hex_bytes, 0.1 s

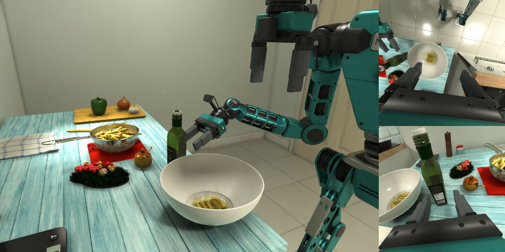R 10 319 729, -71 38 -59, -64 2 77, 56. L 172 78 492, 0 100 0, 44 0 -90, 94. Camera 418, 1 34 94, 100 -2 0

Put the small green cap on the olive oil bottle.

7A085D7BD79B6C082C67C800801800800800800000
